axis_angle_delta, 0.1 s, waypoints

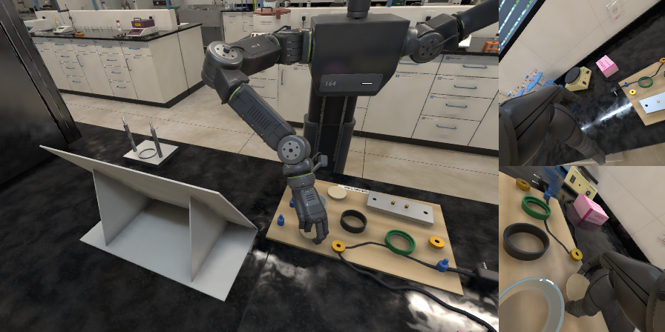R 584 -144 925, 0 0 -100, 91 40 0, 46, tips 13 8 104, 20 65 105, 5 67 105, -8 34 49, -18 33 45. L 444 292 1238, 0 0 -100, -100 0 0, 81, tips 13 10 103, 18 -89 104, 3 -90 105, -11 -90 102, -24 -88 86. Base. Camera 993 -233 1424, -79 -11 -60, -11 99 -5

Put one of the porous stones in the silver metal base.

right position: -0.1 0.1 2.1; rotation: -0.52 -0.06 -0.85 0.5; gripper: 3.1; thumb: 0.1 2.0 -0.3; index: -0.1 -1.0 -0.2; middle: 0.0 -1.0 -0.2; ring: 0.0 0.1 -0.2; little: 0.0 0.1 -0.1
left position: 0.0 0.0 0.0; rotation: 0.30 -0.95 0.04 0.1
base: 0.0 0.1 0.1
